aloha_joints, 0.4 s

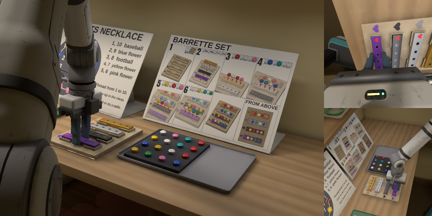R joints -57 41 94 1 45 122, 374 484 29, -1 0 -100, 91 42 -1, 23. Torso joints 443. Camera -9 -343 419, 58 75 -31, 80 -59 8
[-0.991, 0.719, 1.645, 0.013, 0.786, 2.124, 0.21, 0.443]

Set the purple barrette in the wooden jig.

[-0.992, 0.715, 1.651, 0.010, 0.776, 2.127, 0.35, 0.443]
